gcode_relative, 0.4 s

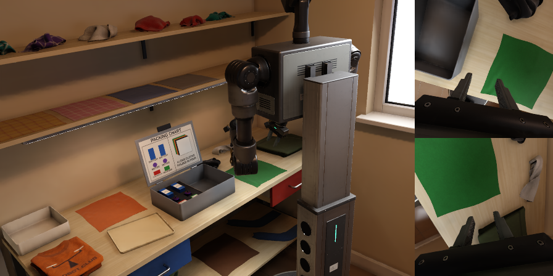R 459 -168 924, 41 9 -91, 89 19 42, 40. L 385 96 932, 19 7 -98, 36 -93 0, 50. Base. Camera -1140 1049 1746, 83 -43 -36, -48 -87 -7

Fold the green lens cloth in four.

T1 G91 G1 X-0.3 Y-0.7 Z-0.2
T2 G91 G1 X0.0 Y-1.0 Z0.8
M100 (base) 0.0 0.0 1.2
